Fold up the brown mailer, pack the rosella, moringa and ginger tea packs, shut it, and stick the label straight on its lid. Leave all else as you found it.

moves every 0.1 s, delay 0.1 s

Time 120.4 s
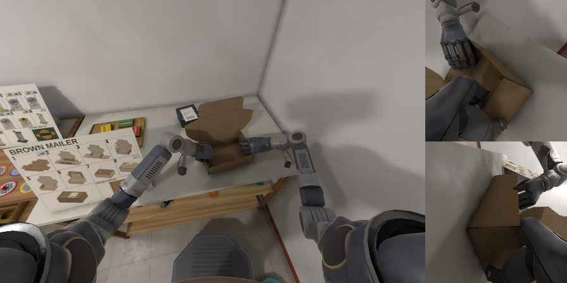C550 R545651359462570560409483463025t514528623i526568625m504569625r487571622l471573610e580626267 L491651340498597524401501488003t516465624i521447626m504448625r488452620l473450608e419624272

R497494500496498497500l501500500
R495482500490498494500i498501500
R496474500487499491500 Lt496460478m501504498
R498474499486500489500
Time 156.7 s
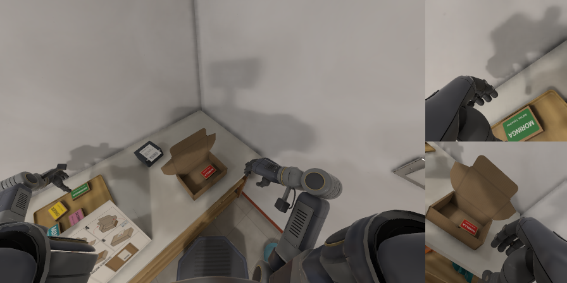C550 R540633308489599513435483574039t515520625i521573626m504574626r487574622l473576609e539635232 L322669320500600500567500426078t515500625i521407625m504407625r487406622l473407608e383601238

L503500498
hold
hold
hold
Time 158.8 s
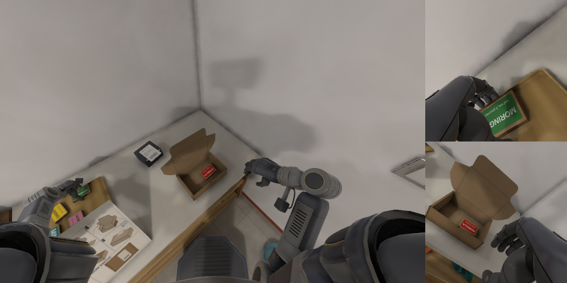C550 R540633308489599513435483574039t515520625i521573626m504574626r487574622l473576609e538635232 L324690316498600501566502425068t515495625i521412625m504410625r487411622l473409609e388609241

Li500505500m500500501r500505500l500505501
Lt500496500i500505500r500505500l500505500
Lt500496500i500501500r500505500l500504500
Lt500496500r500505500l500504500
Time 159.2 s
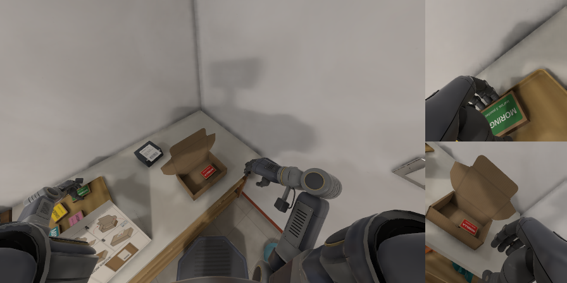C550 R540633308489599513435483574039t515520625i521573626m504574626r487574622l473576609e538635232 L324690316498600501566502425063t515491625i521414625m504411625r487416622l473415609e388609241

L503505497t500496500r500505500l500504500
Lt500496500r500505500l500504500
Lt500499500r500498500l500497500
Lt500495499i500504500m500502500r500497500
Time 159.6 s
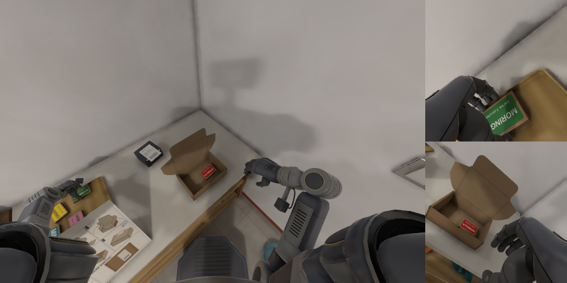C550 R540633308489599513435483574039t515520625i521573626m504574626r487574622l473576609e538635232 L324690316498600501566502425061t515488625i521413625m504410625r487421622l473420609e388609241

Lt500491499i500507500m500503500
Lt500490499m500504500
Lt500491499i500509500m500506500r500502500l500501500
Ll500503500
Lt500492499i500509500
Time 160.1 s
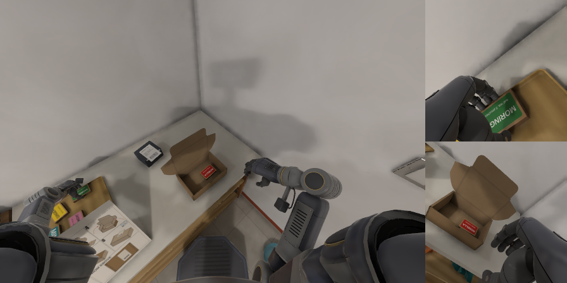C550 R540633308489599513435483574039t515520625i521573626m504574626r487574622l473576609e539635232 L324690316498600502566502425055t516483624i521414625m504411624r487417622l473417609e388609241

hold
Li500509500r501503500
L503502497
L503489497
L503473498
L503458499t500491499i500508500m500504501l500501500
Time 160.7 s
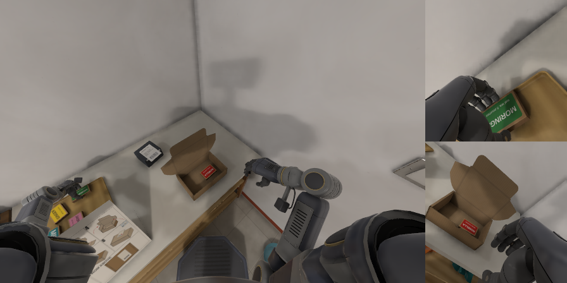C551 R540633308489599513435483574039t515520625i521573626m504574626r487574622l473576609e539635231 L325687315500600500566501425047t515480624i521420625m504415624r488420622l473418609e388609239

L507454499t500493499i500505499m500505500r500502500l500504500
L518458499500500500500t500494499i500505499m500505500l500505500e500496478
L518475499t499503501i500503500m500503500r500504500l500502500
L508491499t499502502i500503501m500504501r500505500l500504500
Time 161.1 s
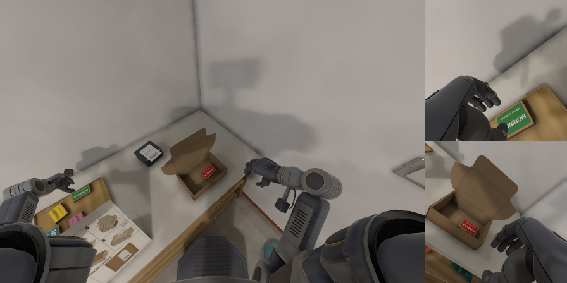C550 R540633308489599513435483574039t515520625i521573626m504574626r487574622l473576609e539635232 L330669316499600500567501425032t516471623i521427624m504421625r488422622l473423609e386605230

Lm500504501r500505500
L500499499500500500500t500498500i500504500m500505500r500505500l500504500
L501499499t500496500i500505500m500506500r500506500l500504500
Li500505500m500506500r500506500l500504500
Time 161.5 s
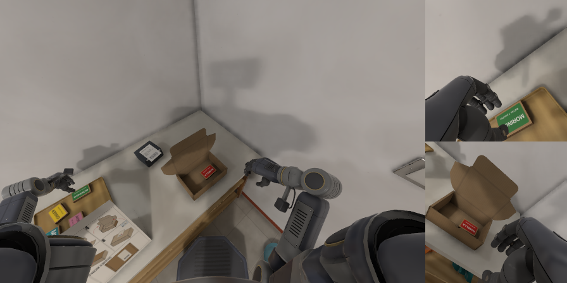C550 R540633308489599513435483574039t515520625i521573626m504574626r487574622l473576609e539635232 L330669315499600500567500425031t515474624i521430625m504425626r488428622l473426609e386605228

Lt500497500i500504500m500505500r500506500l500504500
Lt500497500i500505500m500506500r500506500l500505500
Lt500497500i500505500m500506500r500506500l500505500
Lt500497500i500505500m500505500r500506500l500505500
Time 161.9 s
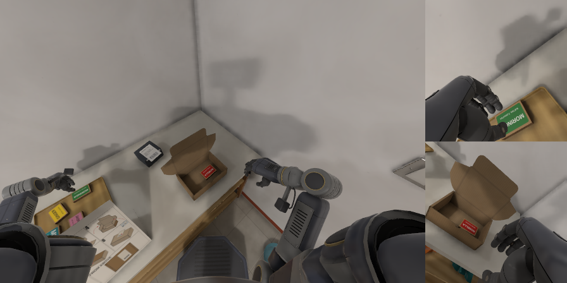C550 R540633308489599513435483574039t515520625i521573626m504574626r487574622l473576609e539635232 L331669315499600500567501425019t515469624i521437625m504433626r488436622l473432610e386605228

Lt500496500i500505500m500506500r500506500l500506500
Lt500496500i500505500m500506500r500506500l500506500
Lt500496500i500505500m500506500r500506500l500506500
Lt500496500i500505500m500506500r500506500l500506500
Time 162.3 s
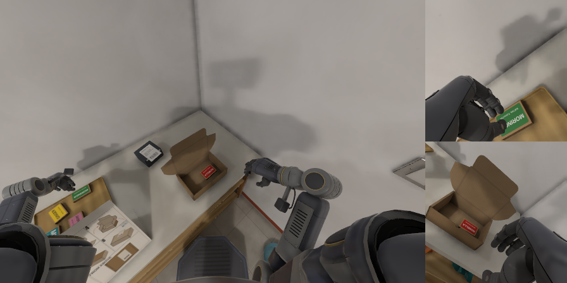C550 R540633308489599513435483574039t515520625i521573626m504574626r487574622l473576609e539635232 L331669315499600500567500425009t515465624i521442626m504440626r488443622l473439610e387605228

Lt500496500i500506500m500506500l500506500
L500499498t500504500i500497500m500496499r500492499l500497500
L497499494500499500500t500514500i500483500m500487499r500485500l499486500
L493499490500497500500t500522500i500476500m500477500r500476500l500479500
